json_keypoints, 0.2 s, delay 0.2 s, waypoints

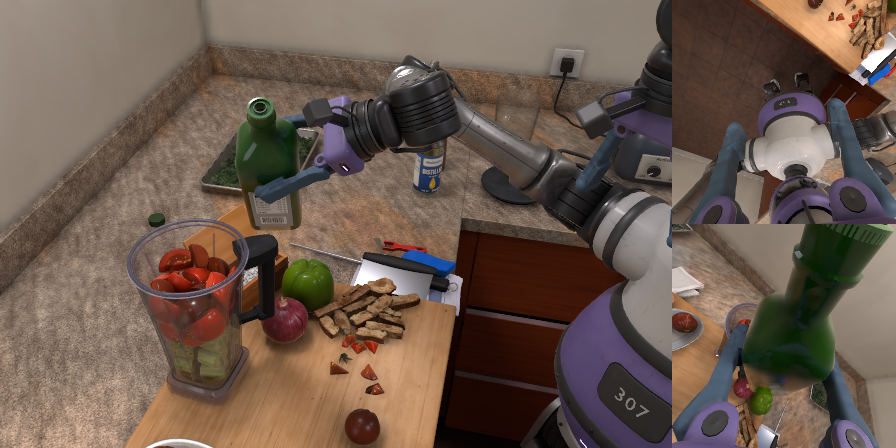R 569 -361 475, 65 -62 -44, -46 -78 42, 82. L 307 -32 509, 0 0 -100, 0 -100 0, 100. Camera 852 255 889, -42 -68 -61, -85 52 0
{"right": {"points": [491.1, -286.9, 527.9, 592.4, -321.6, 453.2, 545.2, -401.4, 496.6]}, "left": {"points": [307.5, -31.9, 628.7, 307.4, -91.9, 508.7, 307.3, 28.1, 508.7]}}

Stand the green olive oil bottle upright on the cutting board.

{"right": {"points": [473.0, -238.9, 471.4, 582.1, -257.4, 405.8, 539.8, -338.1, 424.1]}, "left": {"points": [306.6, -31.9, 628.9, 306.6, -92.0, 509.0, 306.5, 28.0, 508.9]}}
